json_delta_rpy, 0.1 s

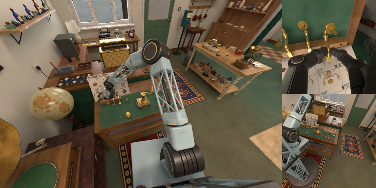R 682 454 124, 16 32 -93, -12 94 31, 2, tips 0 -14 175, 30 95 176, 0 11 178, -30 95 176. Base. Head -8 49. Camera 18 193 910, 65 -9 -75, -14 -99 0

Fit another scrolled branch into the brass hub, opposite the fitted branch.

{"arm": {"position": {"x": -2.8, "y": -15.7, "z": 12.9}, "rotation": {"roll": 0.0, "pitch": 0.7, "yaw": -4.4}, "grip": 0.00}}
